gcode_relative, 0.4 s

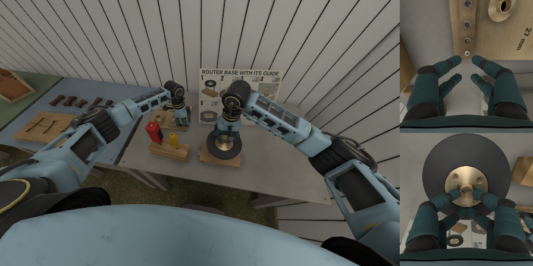R 431 -40 169, 0 -1 -100, -9 100 0, 17, tips 19 -16 131, 19 17 131, -19 7 128, -19 -6 128. L 554 173 56, 0 -12 -99, 100 1 0, 16, tips 19 17 131, 19 -16 131, -19 -16 131, -19 16 131. Base. Head 10 57. Camera 124 13 651, 53 9 -84, 17 -98 0

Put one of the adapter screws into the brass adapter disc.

T1 G91 G1 X0.5 Y0.5 Z-2.8 A0.0 B0.0 C2.5 S1.7
T2 G91 G1 X0.0 Y0.0 Z0.0 A0.0 B0.0 C0.0 S16.1
